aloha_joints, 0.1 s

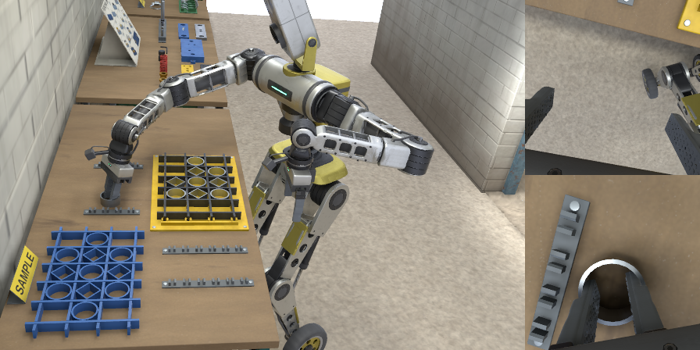R joints 77 9 -80 44 -113 75 36, 638 -99 19, 25 0 -97, 1 -100 0, 27. L joints 116 85 -106 125 -82 97 11, 325 345 151, 0 0 -100, -49 -87 0, 110. Torso joints 402. Base. Camera 1223 1248 975, -56 -65 -51, -79 61 10
[2.028, 1.476, -1.845, 2.181, -1.431, 1.690, 0.194, 1.00, 1.350, 0.151, -1.401, 0.770, -1.966, 1.306, 0.622, 0.25, 0.402, 0.000, 0.000, 0.000]

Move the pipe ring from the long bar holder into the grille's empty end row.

[2.028, 1.477, -1.845, 2.182, -1.432, 1.691, 0.194, 1.00, 1.371, 0.161, -1.395, 0.794, -1.960, 1.332, 0.630, 0.28, 0.402, 0.000, 0.000, 0.000]
